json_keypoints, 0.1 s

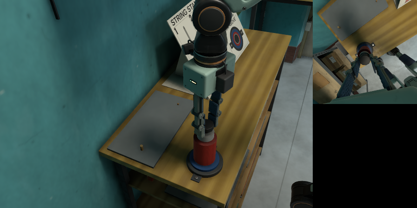R 488 76 155, 1 -1 -100, -50 -87 0, 36. Camera 413 554 643, 29 -70 -66, -95 -31 -9
{"arm": {"points": [487.7, 77.1, 275.0, 502.4, 100.7, 154.9, 474.5, 51.9, 155.0]}}

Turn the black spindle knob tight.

{"arm": {"points": [489.4, 77.2, 276.0, 505.7, 96.0, 155.9, 474.0, 56.7, 156.1]}}
